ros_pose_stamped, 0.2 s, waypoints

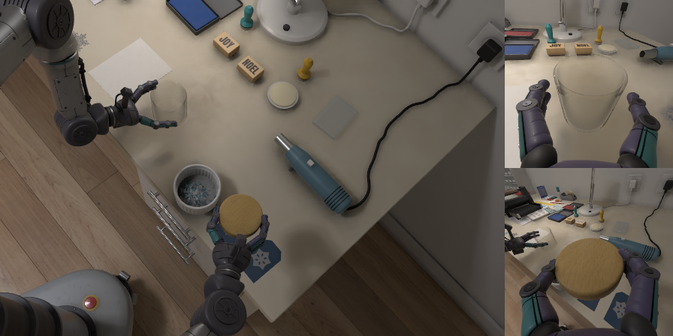R 415 176 175, 15 93 -34, 99 -16 -1, 63, tips 0 -37 96, 8 37 97, -8 37 97. L 258 431 51, 82 50 -28, 51 -86 0, 83, tips 0 48 95, 8 -47 97, -8 -47 97. Camera 355 -37 902, 10 38 -92, 99 5 12
right_pose: {position: {x: 0.4151, y: 0.1757, z: 0.1746}, orientation: {x: -0.626, y: -0.528, z: -0.436, w: 0.373}}
right_gripper: {position: 0.0626}
right_thumb: {thumb_x: 0.0000, thumb_y: -0.0371, thumb_z: 0.0963}
right_index: {index_x: 0.0076, index_y: 0.0366, index_z: 0.0971}
right_middle: {middle_x: -0.0076, middle_y: 0.0370, middle_z: 0.0970}
left_pose: {position: {x: 0.2578, y: 0.4309, z: 0.0507}, orientation: {x: -0.771, y: -0.212, z: -0.578, w: 0.162}}
left_gripper: {position: 0.0832}
left_thumb: {thumb_x: 0.0000, thumb_y: 0.0481, thumb_z: 0.0951}
left_index: {index_x: 0.0076, index_y: -0.0466, index_z: 0.0966}
left_middle: {middle_x: -0.0076, middle_y: -0.0471, middle_z: 0.0966}

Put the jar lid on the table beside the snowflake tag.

right_pose: {position: {x: 0.4155, y: 0.1816, z: 0.1693}, orientation: {x: -0.642, y: -0.509, z: -0.447, w: 0.359}}
right_gripper: {position: 0.0478}
right_thumb: {thumb_x: 0.0000, thumb_y: -0.0025, thumb_z: 0.0887}
right_index: {index_x: 0.0076, index_y: 0.0088, index_z: 0.0932}
right_middle: {middle_x: -0.0076, middle_y: 0.0082, middle_z: 0.0931}
left_pose: {position: {x: 0.2338, y: 0.4087, z: 0.0782}, orientation: {x: -0.784, y: -0.197, z: -0.569, w: 0.154}}
left_gripper: {position: 0.0828}
left_thumb: {thumb_x: 0.0000, thumb_y: 0.0502, thumb_z: 0.0956}
left_index: {index_x: 0.0076, index_y: -0.0492, index_z: 0.0967}
left_middle: {middle_x: -0.0076, middle_y: -0.0496, middle_z: 0.0967}
